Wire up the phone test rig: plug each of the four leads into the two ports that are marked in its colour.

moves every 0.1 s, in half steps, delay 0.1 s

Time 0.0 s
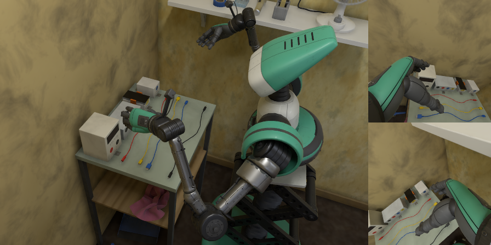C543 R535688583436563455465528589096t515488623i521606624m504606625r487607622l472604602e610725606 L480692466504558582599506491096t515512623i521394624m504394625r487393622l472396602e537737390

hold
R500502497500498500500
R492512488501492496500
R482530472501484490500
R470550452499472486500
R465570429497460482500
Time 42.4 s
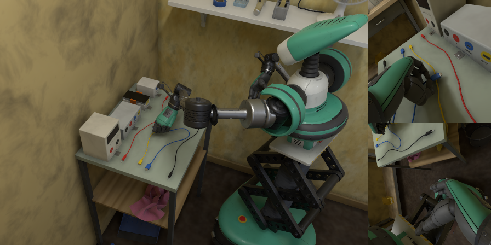C543 R607746565508525404439577515096t515488623i521606624m504606625r487607622l472604602e683767586 L490774529484598512552498585000t518457606i519442607m507455566r490458558l479459553e525693470

L505522494499508502500t500497499i500503499
L501520498
L500516500e500514497
hold
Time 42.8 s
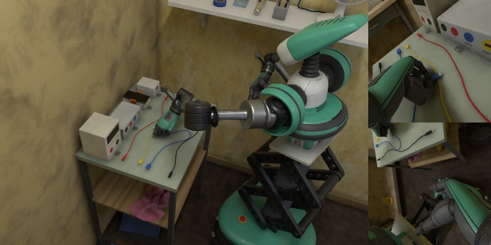C543 R607746565508525404439577515096t515488623i521606624m504606625r487607622l472604602e683767586 L491778528484598512557499582000t518457606i518442608m507455564r489457557l478458552e525694468

hold
Lt501496498i501504498
Lt501495497i501505498
hold
Lt500499498i500502498m500500502r500501502l501501501
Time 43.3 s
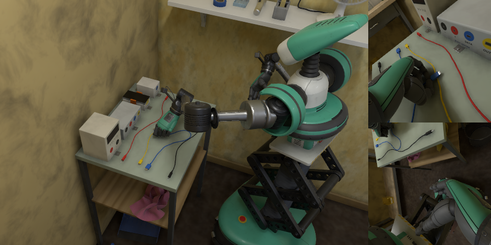C543 R607747565508525404439577515096t515488623i521606624m504606625r487607622l472604602e683767586 L491779528484598512557499582000t518457606i519442607m507455564r489457557l478458552e525696468

Lt500508501i500497500m500500506r501503504l500500503
Lt499514501i499493501r500501505l500501504
Lt499514501i499493501m500501505r500501504l501502506
Lt499513502i499494501m500500505l501502505
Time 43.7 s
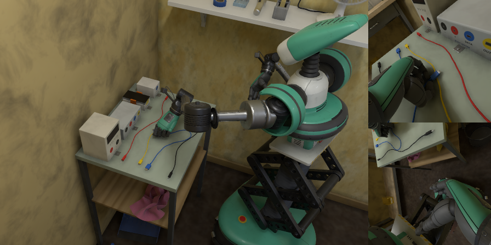C543 R607746565508525404439577515096t515488623i521606624m504606625r487607622l472604602e683767586 L491779528484598512557499582002t518465606i518438607m507456569r490459561l478459555e525696468

Lt500509501i499496500m500501505r500500502
Lt500507501r500500502
Lt500504501i500499500r500500503
Lt500494499i501506498m500500499r500500501l500500499
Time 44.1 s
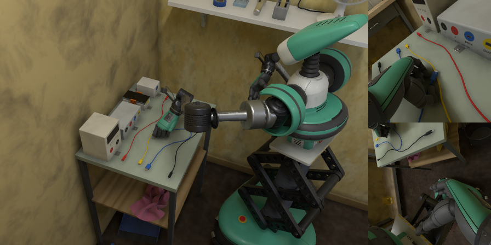C543 R607746565508525404439577515096t515488623i521606624m504606625r487607622l472604602e683767586 L491779528484598512557499582013t518474606i517434607m507457574r490460564l479461559e525696467

Lt501485495i503514494m500500497r500500498l500500498
Lt502477490i504521489l501500497
L500498500t500503502i499495503m499500501r500500502l500500501
L503486500t499510504i497488506r500500502
